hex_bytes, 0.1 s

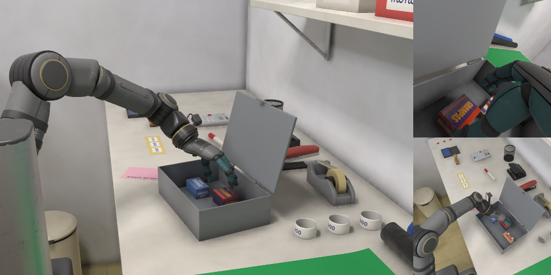R 33 451 986, 34 94 0, 62 -23 -75, 70, tips 13 -2 104, 17 80 106, 4 80 105. Camera 516, 0 33 94, 100 0 0

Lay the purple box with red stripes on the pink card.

8118048017F781E8C9229800800800800800800800800800
